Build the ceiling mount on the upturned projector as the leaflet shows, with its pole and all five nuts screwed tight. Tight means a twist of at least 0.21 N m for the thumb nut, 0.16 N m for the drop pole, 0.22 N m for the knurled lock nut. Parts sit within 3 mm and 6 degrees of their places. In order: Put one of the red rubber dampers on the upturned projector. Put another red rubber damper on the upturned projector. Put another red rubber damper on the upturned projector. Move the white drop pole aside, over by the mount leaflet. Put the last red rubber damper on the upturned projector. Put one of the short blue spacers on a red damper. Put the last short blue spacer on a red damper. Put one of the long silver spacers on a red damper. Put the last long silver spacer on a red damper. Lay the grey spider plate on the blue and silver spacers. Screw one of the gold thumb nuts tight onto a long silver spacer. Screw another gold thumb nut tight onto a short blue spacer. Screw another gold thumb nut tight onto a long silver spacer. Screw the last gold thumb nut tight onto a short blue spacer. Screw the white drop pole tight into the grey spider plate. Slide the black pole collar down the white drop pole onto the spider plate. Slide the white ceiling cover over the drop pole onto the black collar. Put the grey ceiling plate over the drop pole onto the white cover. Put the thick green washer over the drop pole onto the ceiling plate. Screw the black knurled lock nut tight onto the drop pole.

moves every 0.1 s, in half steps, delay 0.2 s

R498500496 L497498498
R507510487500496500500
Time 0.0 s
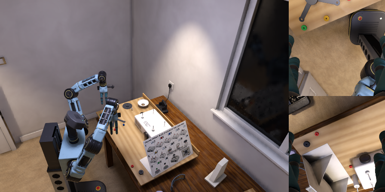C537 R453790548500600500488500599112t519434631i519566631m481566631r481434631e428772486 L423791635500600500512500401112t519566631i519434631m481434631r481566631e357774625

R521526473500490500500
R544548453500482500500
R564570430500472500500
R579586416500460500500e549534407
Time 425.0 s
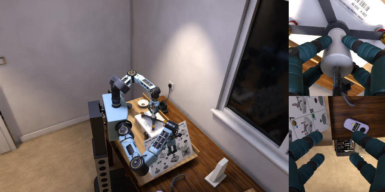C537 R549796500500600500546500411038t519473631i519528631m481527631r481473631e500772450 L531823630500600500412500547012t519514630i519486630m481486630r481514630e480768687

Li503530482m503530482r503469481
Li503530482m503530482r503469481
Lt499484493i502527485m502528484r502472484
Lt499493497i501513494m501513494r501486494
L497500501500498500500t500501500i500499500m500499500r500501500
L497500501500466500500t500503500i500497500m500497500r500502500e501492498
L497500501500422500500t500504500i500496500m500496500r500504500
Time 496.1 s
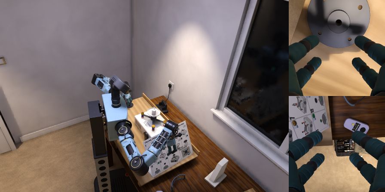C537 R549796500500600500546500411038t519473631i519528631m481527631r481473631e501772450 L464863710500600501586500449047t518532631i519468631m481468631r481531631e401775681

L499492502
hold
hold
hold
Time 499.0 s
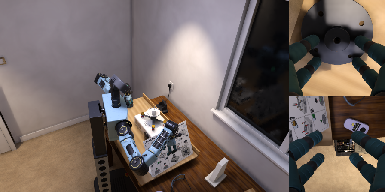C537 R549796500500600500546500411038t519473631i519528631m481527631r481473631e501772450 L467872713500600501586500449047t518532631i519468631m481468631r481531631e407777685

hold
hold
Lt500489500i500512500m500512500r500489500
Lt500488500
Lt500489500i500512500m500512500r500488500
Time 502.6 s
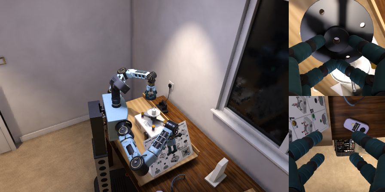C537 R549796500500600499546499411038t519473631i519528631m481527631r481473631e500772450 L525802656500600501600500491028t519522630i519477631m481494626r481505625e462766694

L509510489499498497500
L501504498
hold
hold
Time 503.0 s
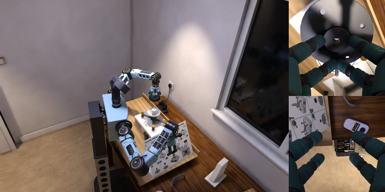C537 R549796499500600500546500411038t519473631i519528631m481527631r481473631e500772450 L532800649500600501600500495028t518522630i519477631m481494626r481505625e470764691

hold
L497498476500498500500
L496498452500494500500
L494498429500490500500
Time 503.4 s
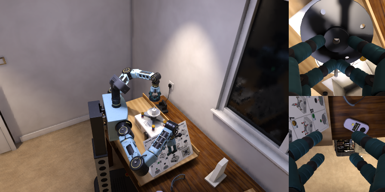C537 R549796500500600500546500411038t519473631i519528631m481527631r481473631e500772450 L532800649500600501600500495028t518522630i519477631m481494626r481506625e470764691

L495498417500488500500
L495500413499488502500
L496502416499488502500
L495508427500490500500
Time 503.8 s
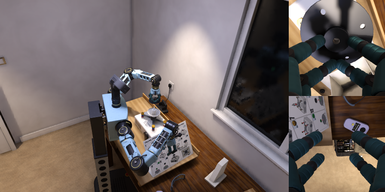C537 R549796500500600500546500411038t519473631i519528631m481527631r481473631e500772450 L532800640500600501600500499028t518522630i519477631m481494626r481506625e475763689

L495514442498492499500
L495514463498494499500
hold
hold
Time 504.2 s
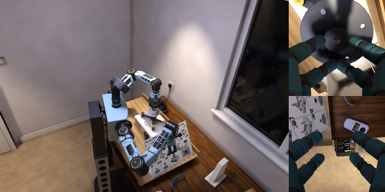C537 R549796499500600500546500411038t519473631i519528631m481527631r481473631e500772450 L531801627500600501600500505028t518522630i519477631m481494626r481506625e483761684

hold
hold
hold
hold
L496498502
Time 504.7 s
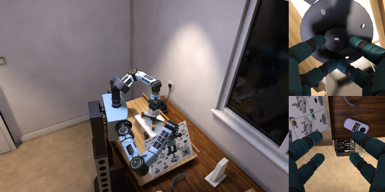C537 R549796500500600500546500411038t519473631i519528631m481527631r481473631e500772450 L531803625500600500600500507028t518522630i519477631m481494626r481506625e484761683

hold
hold
L496498502
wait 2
L497502501
L497506501502500501500
L497510501
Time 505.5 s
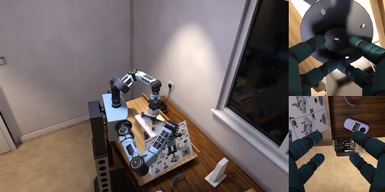C537 R549796500500600500546500411038t519473631i519528631m481527631r481473631e500772450 L531802625500600500600500507028t518522630i519477631m481494626r481506625e483762684

L497510501
L497512501
L496512502
L496512502
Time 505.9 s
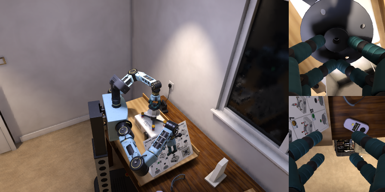C537 R549796500500600500546500411038t519473631i519528631m481527631r481473631e500772450 L531804625499600501600501507028t518522630i519477631m481494626r481506625e484762683

L496512502
L497512501
L497512501
L497512501
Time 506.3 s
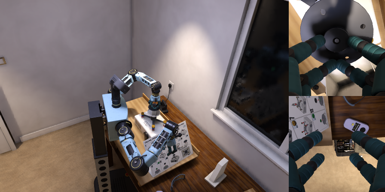C537 R549796500500600500546500411038t519473631i519528631m481527631r481473631e500772450 L531806625499600501600501507028t518522630i519477631m481494626r481506625e484763684

L497512501
L497512501
L497512501
L497512501
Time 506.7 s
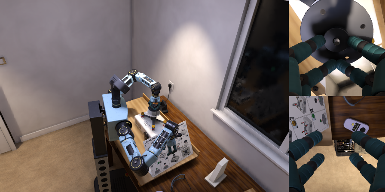C537 R549796500500600500546500411038t519473631i519528631m481527631r481473631e500772450 L531809625499600501600500507028t518522630i519477631m481494626r481506625e484764684

L497512501
L496512502
L496512502
L497510501
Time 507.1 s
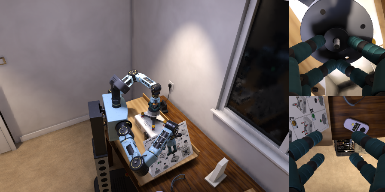C537 R549796500500600500546500411038t519473631i519528631m481527631r481473631e500772450 L531811625499600501600501507028t518522630i519477631m481494626r481506625e484765684

L497506501
hold
hold
Lt501487496i499523492m500506497r500494497
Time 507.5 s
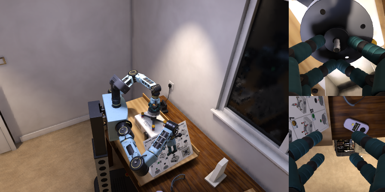C537 R549796500500600500546500411038t519473631i519528631m481527631r481473631e500772450 L531812625499600501600501507028t518522630i519477631m481494626r481506625e484766684

L497498501499500497500t500496499i500508498m500502499r500498499
L497496501t500501500i500499500m500499500r500501500
L496492502t500503500i500497500m500497500r500503500
L495472504t500504500i500495500m500495500r500505500
L490450515t500510500i500490499m500483503r500518503e489478502
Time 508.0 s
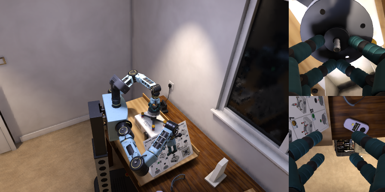C537 R549796500500600500546500411038t519473631i519528631m481527631r481473631e500772450 L531812625500600501600500507031t518523630i519476631m481493626r481506626e483766684

L470442550t500507501i500494500m500481505r500520505e457482522
L446446589t500503500i500497500m500483504r500517504e416492543
L425458621r500510502e380510558
L413470639m500494501r500506501e358518555
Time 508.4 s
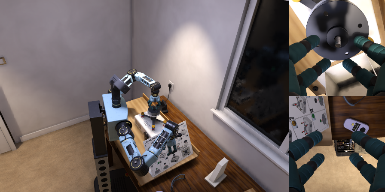C537 R550796499500600500546500411038t519473631i519528631m481527631r481473631e500772450 L530806627501600501600499507047t518532631i519468631m481480629r481520629e481763686

L409478646
L407480647
L410482644501502503500
L414484637m500499500
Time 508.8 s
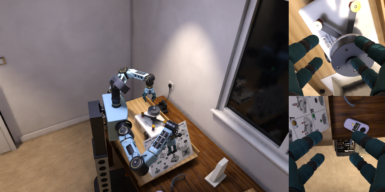C537 R549796500500600500546500411038t519473631i519528631m481527631r481473631e500772450 L518800648502600500600498507047t518531631i519468631m481470631r481530631e459765695

L425486618
L441488593
L461492558
hold
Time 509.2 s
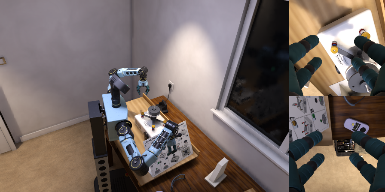C537 R549796500500600500546500411038t519473631i519528631m481527631r481473631e500772450 L504798670501600499600499506047t518531631i519468631m481469631r481531631e437771696

hold
hold
hold
hold
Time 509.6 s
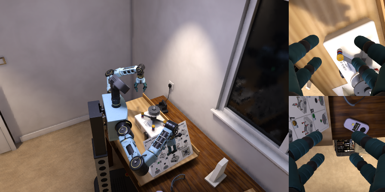C537 R549796500500600500546500411038t519473631i519528631m481527631r481473631e501772450 L500797677501600500600499506047t518531631i519468631m481469631r481531631e432773695

R497496501 L497498501
R498488499e500488500 L497488501e500488500
R498474499e500474500 L498474499e500474500
R498458499e500458500 L498458499e500458500
R496444499e502448501 L498446499e502448501
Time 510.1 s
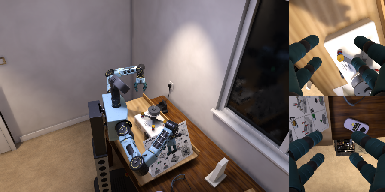C537 R549795500500600500546500411038t519473631i519528631m481527631r481473631e501772450 L500796678500600500600500506047t518531631i519468631m481469631r481531631e432772695

R496432499e506442502 L498432499e506442502
R497434501e503442502 L498434499e504442501
R498438499e503442502 L498438499e503444499
R498444499e502444501 L497444501e500444500
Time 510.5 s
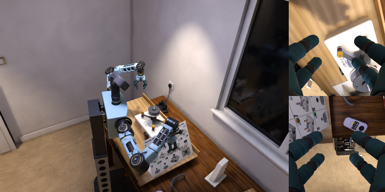C537 R549787500500600500546500411038t519473631i519528631m481527631r481473631e501764450 L500788678500600500600500506047t518531631i519468631m481469631r481531631e432765695

R498444499e500444500 L497444501e500444500
R498444499e500444500 L496442499e500444500
R497446501e500444500 L497446498e500444500
R497442501e502444501 L497442498e502444501
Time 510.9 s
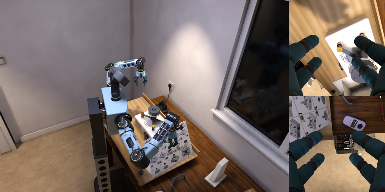C537 R549778500500600500546500411038t519473631i519528631m481527631r481473631e501755450 L500778678500600500600500506047t518531631i519468631m481469631r481531631e432756696

R497444501e502444501 L498444499e502444501
R498444499e500444500 L498444499e500444500
R498444499e500444500 L498444499e500444500
R497444498e500444500 L497444501e500444500
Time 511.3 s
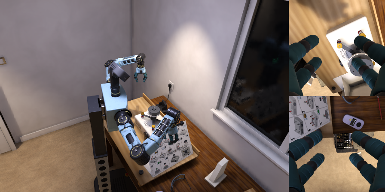C537 R549768500500600500546500411038t519473631i519528631m481527631r481473631e501746450 L500769678500600500600500506047t518531631i519468631m481469631r481531631e432747696

R497444498e500444500 L497444501e500444500
R497450498e498446499 L497450501e498446499
R497460501e497450498 L498460499e496450499
R497474501e497466498 L497474498
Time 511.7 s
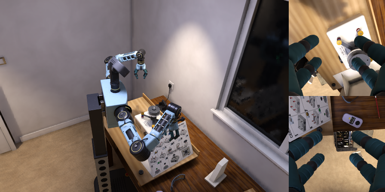C537 R549759500500600500546500411038t519473631i519528631m481527631r481473631e501737450 L500760678500600500600500506047t518531631i519468631m481469631r481531631e432737696

hold
hold
R498498499
hold
